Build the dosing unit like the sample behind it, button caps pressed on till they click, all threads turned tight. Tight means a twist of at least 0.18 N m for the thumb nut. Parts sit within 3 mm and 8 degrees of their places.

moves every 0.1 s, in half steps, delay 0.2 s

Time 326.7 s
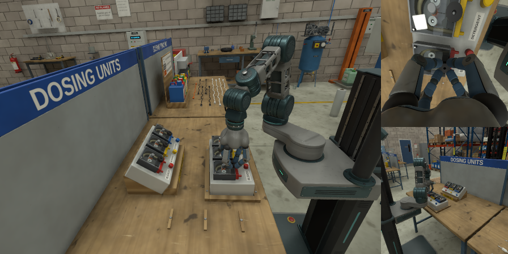C528 R536623400500600500569500427020t500481657i520500657m500519657r481500657e582525445

R500498500500612500500
R502500499499612498500
R502500499499612498500
R502500499500612500500e506508499
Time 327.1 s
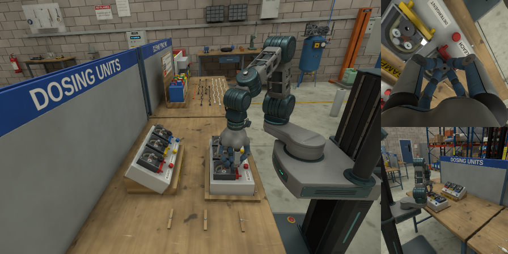C528 R536623400500600500493500400020t500481657i520500657m500519657r481500657e583525445

R502500499500612500500
R502498499500612500500
R500500500500612500500
R502500499498612501500
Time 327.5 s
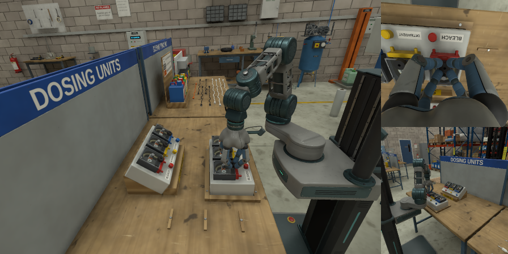C528 R536623400500600500422500437020t500481657i520500657m500519657r481500657e583526445

R502500499498612501500
R499500498499612498500
R499500498500612500500e507508496
R499500498500612500500
